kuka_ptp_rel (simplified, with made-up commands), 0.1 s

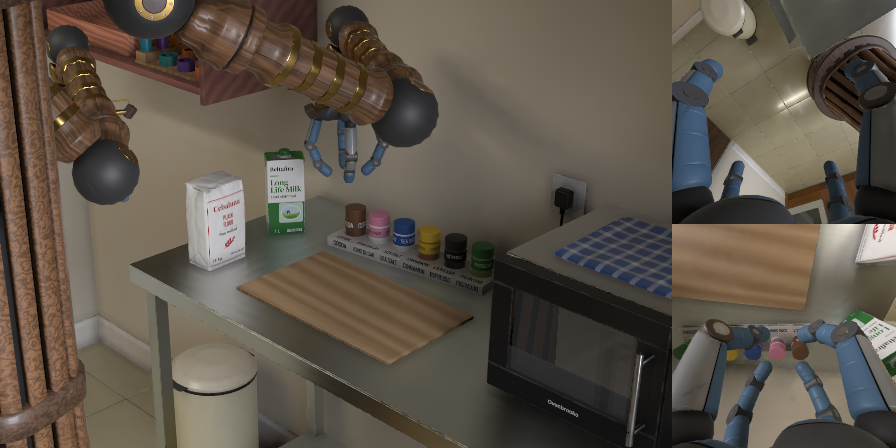R joints 43 60 -83 95 60 -98 11, 701 -197 205, 0 0 -100, 80 60 0, 58, tips 0 -39 179, 38 0 179, 0 39 179, -38 0 179. L joints -77 43 108 133 -43 -110 35, 439 271 163, 0 0 -100, 0 -100 0, 195, tips 0 110 179, 110 0 179, 0 -110 179, -110 0 179. Torso joints 503. Camera -1085 -1247 988, 78 47 -40, 52 -86 0

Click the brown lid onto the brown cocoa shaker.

END
